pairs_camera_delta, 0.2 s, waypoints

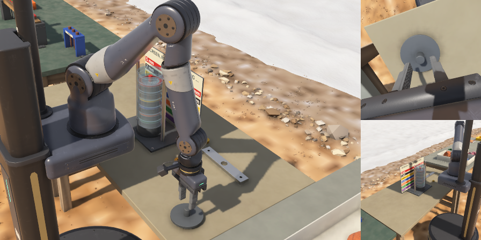R 21 246 1310, -5 84 54, -59 -46 67, 40. Base. Camera 975, 5 -85 -53

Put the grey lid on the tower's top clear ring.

position x=+1 y=+4 z=-2 rotation rx=-0.3 ry=+0.0 rz=-0.1
